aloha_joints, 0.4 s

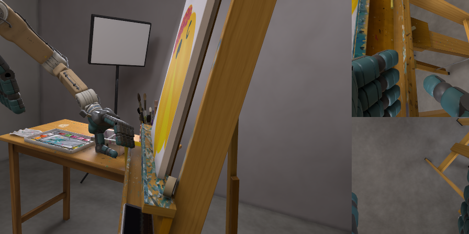R joints 85 -6 32 14 -109 -61, 654 51 437, 0 0 -100, 0 100 0, 156, tips 0 -96 181, 43 93 184, 14 93 184, -14 93 184, -43 93 184. L joints -26 52 102 29 -15 51, 448 551 190, 85 7 -52, -43 -50 -75, 35, tips 0 34 181, 43 -27 184, 14 -27 184, -14 -27 184, -43 -27 184. Torso joints 688. Camera 1301 -21 566, -68 69 -23, 69 72 9
[-0.451, 0.904, 1.774, 0.509, -0.262, 0.888, 0.23, 0.000, 0.034, 0.181, 0.043, -0.027, 0.184, 0.014, -0.027, 0.184, -0.014, -0.027, 0.184, -0.043, -0.027, 0.184, 1.475, -0.113, 0.555, 0.250, -1.904, -1.059, 1.00, 0.000, -0.096, 0.181, 0.043, 0.093, 0.184, 0.014, 0.093, 0.184, -0.014, 0.093, 0.184, -0.043, 0.093, 0.184, 0.688]

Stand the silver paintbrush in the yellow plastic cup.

[-0.628, 1.234, 1.812, 0.654, -0.334, 1.144, 0.11, 0.000, 0.022, 0.180, 0.043, -0.020, 0.184, 0.014, -0.020, 0.184, -0.014, -0.020, 0.184, -0.043, -0.020, 0.184, 1.482, -0.112, 0.540, 0.253, -1.895, -1.061, 1.00, 0.000, -0.096, 0.181, 0.043, 0.093, 0.184, 0.014, 0.093, 0.184, -0.014, 0.093, 0.184, -0.043, 0.093, 0.184, 0.688]
